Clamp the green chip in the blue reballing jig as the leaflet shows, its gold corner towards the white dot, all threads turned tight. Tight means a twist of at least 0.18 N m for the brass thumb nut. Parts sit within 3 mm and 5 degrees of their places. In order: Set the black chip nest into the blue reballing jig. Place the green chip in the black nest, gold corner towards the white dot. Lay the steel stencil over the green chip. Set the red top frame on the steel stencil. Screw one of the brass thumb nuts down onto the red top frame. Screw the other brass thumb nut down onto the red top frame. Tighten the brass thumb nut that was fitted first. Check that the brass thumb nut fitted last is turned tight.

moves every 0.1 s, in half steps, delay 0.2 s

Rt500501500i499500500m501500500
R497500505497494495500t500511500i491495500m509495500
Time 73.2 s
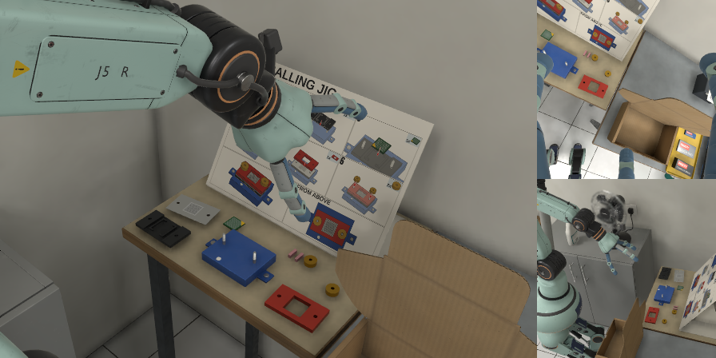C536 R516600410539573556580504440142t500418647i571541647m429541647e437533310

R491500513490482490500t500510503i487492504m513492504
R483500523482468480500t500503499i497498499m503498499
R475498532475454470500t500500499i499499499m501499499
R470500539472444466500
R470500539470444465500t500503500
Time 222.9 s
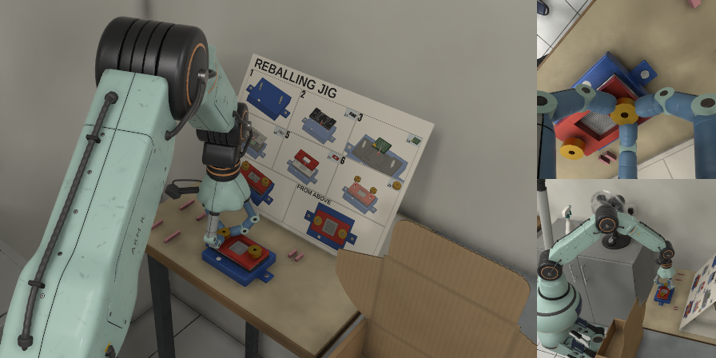C536 R486689467500600500541500591019t500482631i514510632m484505632e474570401

Ri487494492m509494493
Rt500506497i490495495m507496495
Rt500502499i496498499m503498499
Rt500499500i501500500m499500500
Rt500497500i502502500m497501500
Rt500495500i504503500m496502500
Rt500493501i506503500m494506500
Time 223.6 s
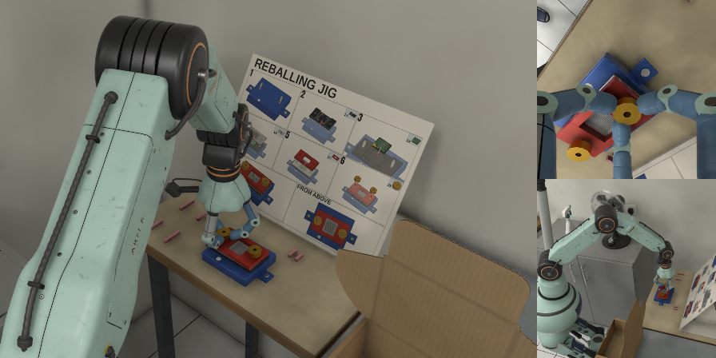C536 R486689467500600500543500590023t500481631i516511632m482504632e474570401

Rt500496501m495507501
Ri503500501m498506501
hold
Rt500495500i504502500m496504500
R500496500t500491505i514508512m483511513
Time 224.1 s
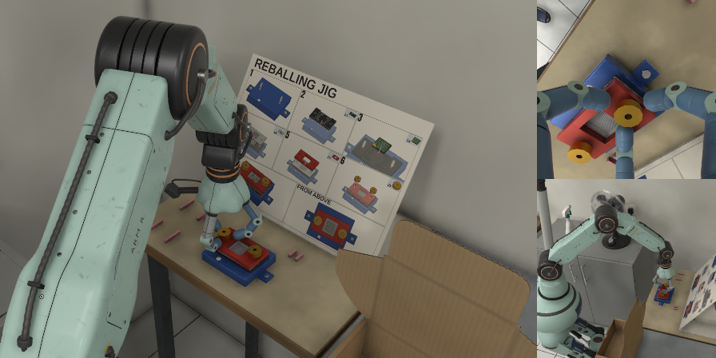C536 R486689466500600500543500590035t500475632i522513633m477512632e474570401

R500488500502500500500t500486512i513507512m485510513
R497470493506500499500t500488511i510506509m486509512
R497454485509500498500i504502503m485509508
R493436466517500495500m494504503
R488426449524500495500m501499499
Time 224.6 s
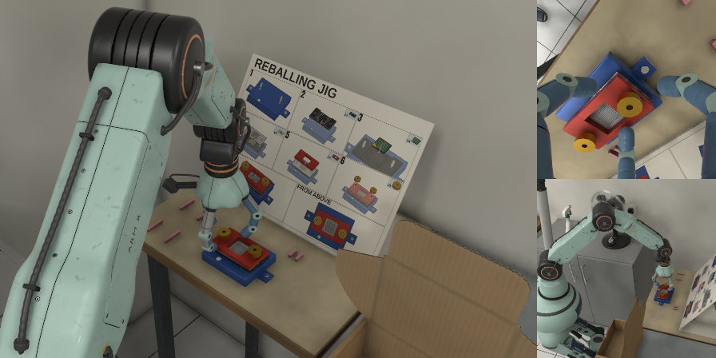C536 R486683465501600504543496590070t500459645i537521645m460523646e473564397

R487422436530500494500m504497498
R485424432534500493500t500499500
R485432436532500492500
R487444444527500495500t500499501m501500500
R493466466517500497500
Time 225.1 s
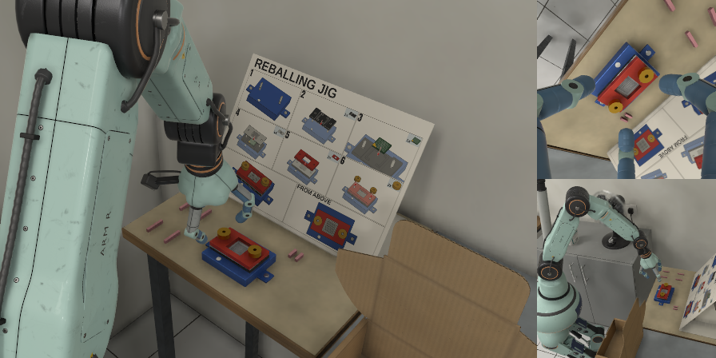C536 R482662449508594533542467585070t500458645i537522645m462522645e467541369

R497484483508500500500
R499494496
R500498498500500500500
hold
hold
